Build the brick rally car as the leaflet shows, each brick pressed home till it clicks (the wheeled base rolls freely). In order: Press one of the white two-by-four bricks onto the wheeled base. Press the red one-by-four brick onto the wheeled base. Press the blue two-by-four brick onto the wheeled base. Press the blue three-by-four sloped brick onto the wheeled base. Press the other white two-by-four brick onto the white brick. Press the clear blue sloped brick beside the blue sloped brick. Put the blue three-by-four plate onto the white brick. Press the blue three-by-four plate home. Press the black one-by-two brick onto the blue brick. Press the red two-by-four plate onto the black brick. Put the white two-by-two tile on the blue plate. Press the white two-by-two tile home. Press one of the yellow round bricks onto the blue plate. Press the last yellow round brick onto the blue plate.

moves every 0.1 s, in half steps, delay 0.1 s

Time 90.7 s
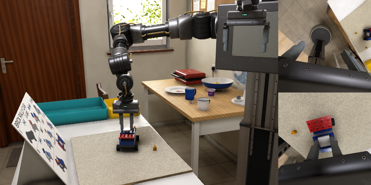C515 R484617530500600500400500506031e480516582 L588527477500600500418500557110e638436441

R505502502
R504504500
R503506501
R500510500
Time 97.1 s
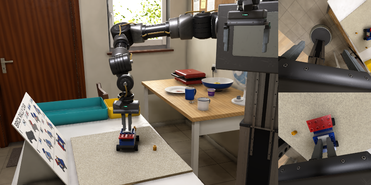C515 R484617530500600500400500507013e480516582 L588527477500600500418500557110e638436441

R508466544
R515472583500498500519
R519494613
R520516622
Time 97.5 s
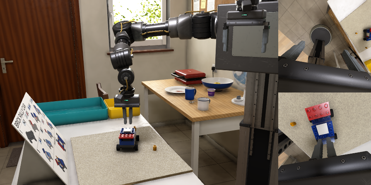C515 R486612541500600500400500506018e482514591 L588527477500600500418500557110e638436441

R518538622
R516550617
R514558607500498500500
R514558596
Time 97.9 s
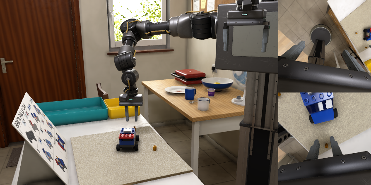C515 R489620565500600500400500506032e491512611 L588527477500600500418500557110e638436441

R513550573
R507538549
R503520523
R501508508
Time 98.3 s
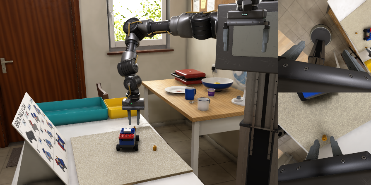C515 R491629578500600500400500505032e495511617 L588527477500600500418500557110e638436441

hold
hold
hold
hold
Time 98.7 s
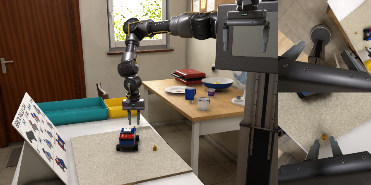C515 R491629578500600500400500505032e495511617 L588527477500600500418500557110e638436441

hold
R501500497
hold
R501500497
hold
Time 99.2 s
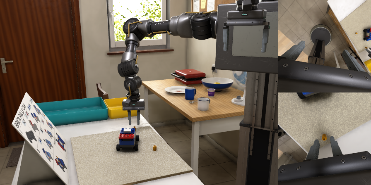C515 R491630578500600500400500505032e495511617 L588527477500600500418500557110e638436441

hold
hold
R500512500
R502522499
R502526499
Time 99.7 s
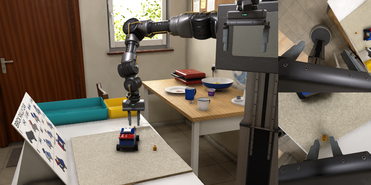C515 R491631578500600500400500505032e494511616 L588527477500600500418500557110e638436441

R502522499
R500516500
R500510500500500500468
hold
